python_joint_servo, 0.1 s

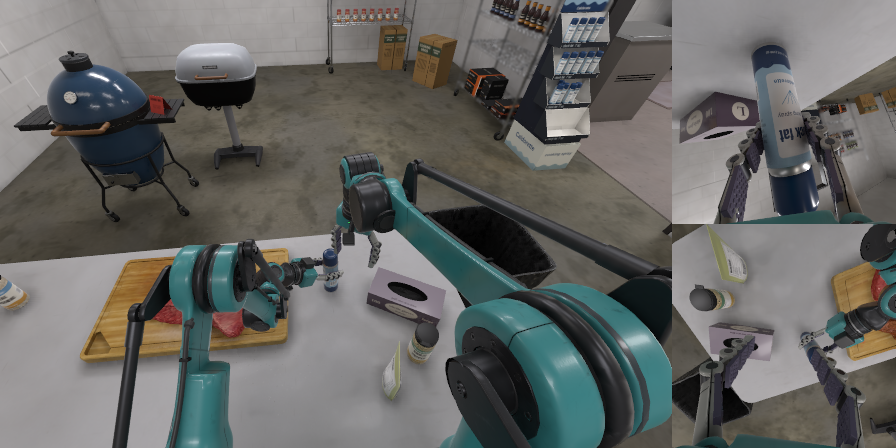R joints -8 13 110 0 90 43, 515 -115 335, 0 -1 -100, 57 82 0, 84. L joints -7 57 160 52 59 -68, 646 -73 108, 43 -73 -53, 87 50 1, 51. Torso joints 153. Camera 56 -10 923, 70 -9 -71, -12 -99 0
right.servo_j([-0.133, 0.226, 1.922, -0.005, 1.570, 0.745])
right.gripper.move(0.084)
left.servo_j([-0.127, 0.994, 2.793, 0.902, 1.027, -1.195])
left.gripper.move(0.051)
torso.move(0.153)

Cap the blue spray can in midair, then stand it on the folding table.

right.servo_j([-0.133, 0.227, 1.922, -0.006, 1.571, 0.746])
left.servo_j([-0.125, 0.995, 2.794, 0.902, 1.029, -1.196])
left.gripper.move(0.091)
